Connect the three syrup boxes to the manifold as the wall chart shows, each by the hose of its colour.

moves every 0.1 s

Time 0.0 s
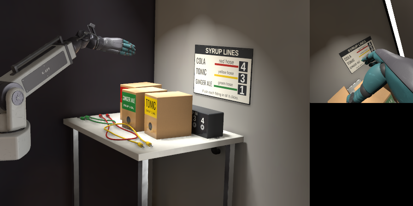C510 R463523791539538584592486464093t515490622i521603619m504605623r487605619l472601598e406522739

R502500499
R502497499
R501490499e500490500
R501482499e500482500
R502477499e500477501
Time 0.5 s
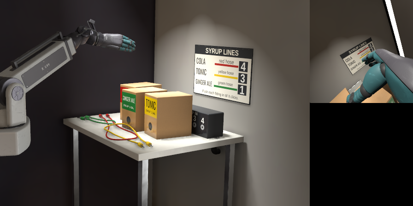C510 R463517791539538584592486464093t515490622i521603619m504605623r487605619l472601598e406517739

R502475499e500476501
R501477499e500478501
R501480499e500480500
R502485499e500484500
R502493499
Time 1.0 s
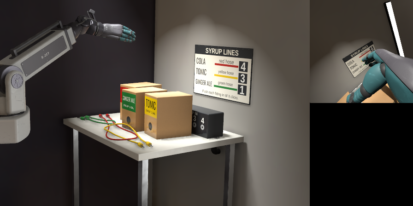C510 R463506791539538584592486464093t515490622i521603619m504605623r487605619l472601598e406506739

hold
hold
hold
hold
R504503499499501502500
R507507500497503504500
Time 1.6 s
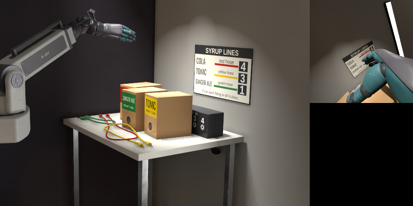C510 R463506791539539584592486464093t515490622i521603619m504605623r487605619l472601598e406505739

R511513502495505506500
R514519503493506509500
R518523503491507511500
R520525504491508513500
R521527504491508514500
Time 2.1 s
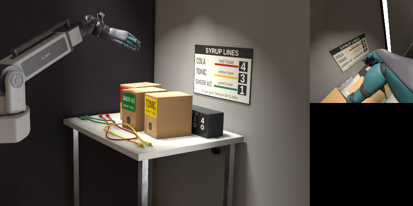C510 R471518793540556572589497454093t515490622i521603619m504605623r487605619l472602598e413504748

R521528504491508514500
R521528504491507514500
R522529504491507515500
R523529504492507516500
R524530504493506516500
